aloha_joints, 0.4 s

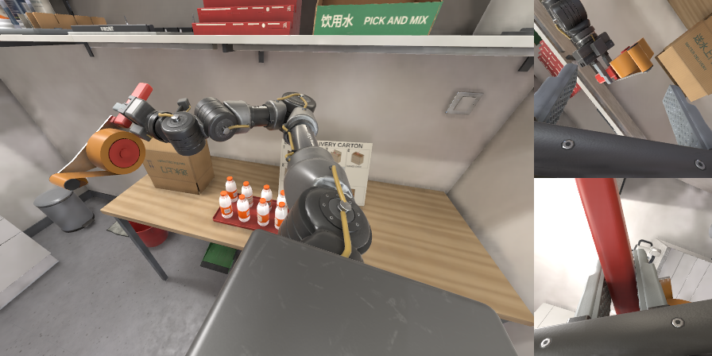R joints 108 73 -96 132 -18 -64 -16, 598 -390 503, 99 -11 8, 1 -55 -84, 22. L joints 85 16 -48 70 -69 36 98, 577 -32 464, -23 -95 -22, 76 -3 -65, 84. Torso joints 752. Base. Head -68 38. Camera 83 -80 660, 29 -73 -61, -93 -37 0
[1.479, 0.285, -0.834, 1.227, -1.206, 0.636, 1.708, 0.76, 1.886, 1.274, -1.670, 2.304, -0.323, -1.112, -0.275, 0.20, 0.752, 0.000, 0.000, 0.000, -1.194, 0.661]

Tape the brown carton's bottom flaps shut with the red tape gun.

[1.478, 0.283, -0.835, 1.226, -1.205, 0.634, 1.708, 0.76, 1.887, 1.280, -1.668, 2.303, -0.322, -1.105, -0.271, 0.00, 0.752, 0.001, 0.000, 0.034, -1.194, 0.661]
